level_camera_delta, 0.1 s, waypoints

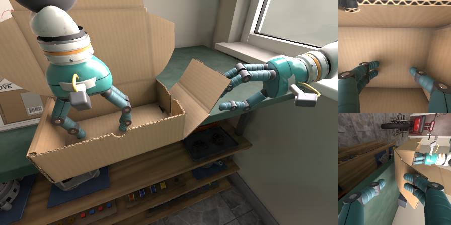R 122 179 281, -91 42 0, -41 -89 -19, 39, tips 0 -29 146, 12 27 146, -12 28 146. L -142 216 228, -2 100 6, -93 1 -36, 66, tips 0 41 145, 12 -41 145, -12 -45 146. Base. Head -27 38. Camera 1034, 0 61 79, 100 0 0

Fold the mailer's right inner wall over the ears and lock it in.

R472477500501494487504t500499500i500506501m500501500 L496514498500500501511t500507501i500494502m500498500 B500500500 E499497
